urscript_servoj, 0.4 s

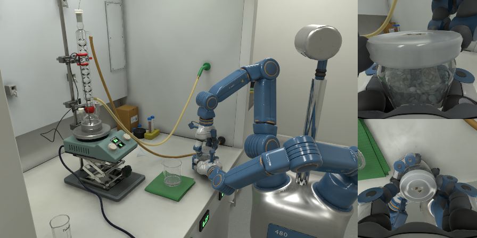R joints 29 -31 -14 134 156 -65 -19, 134 -394 114, -1 0 -100, -97 25 1, 56, tips 0 -40 115, 16 39 117, -16 39 117. L joints -38 77 27 90 73 51 -54, 117 -410 49, -72 -70 -4, -70 72 0, 36, tips 0 33 114, 15 -26 116, -15 -26 116. Torso joints 93. Camera 1144 0 637, -84 -43 -34, -46 89 0
servoj([0.5125, -0.5491, -0.2369, 2.3340, 2.7171, -1.1412, -0.3354]) # right
rq_move(130) # right
set_thumb([0.000, -0.040, 0.115]) # right
set_index([0.016, 0.039, 0.117]) # right
set_middle([-0.016, 0.039, 0.117]) # right
servoj([-0.6629, 1.3361, 0.4632, 1.5788, 1.2773, 0.8935, -0.9490]) # left
rq_move(174) # left
set_thumb([0.000, 0.033, 0.114]) # left
set_index([0.015, -0.026, 0.116]) # left
set_middle([-0.015, -0.026, 0.116]) # left
set_torso([0.093])

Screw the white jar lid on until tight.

servoj([0.6217, -0.5383, -0.1716, 2.3352, 2.7627, -1.1134, 0.2761]) # right
rq_move(164) # right
set_thumb([0.000, -0.021, 0.109]) # right
set_index([0.015, 0.023, 0.113]) # right
set_middle([-0.015, 0.022, 0.113]) # right
servoj([-0.6615, 1.3387, 0.4646, 1.5796, 1.2798, 0.8917, -0.9517]) # left
rq_move(207) # left
set_thumb([0.000, 0.018, 0.108]) # left
set_index([0.015, -0.013, 0.111]) # left
set_middle([-0.015, -0.013, 0.111]) # left
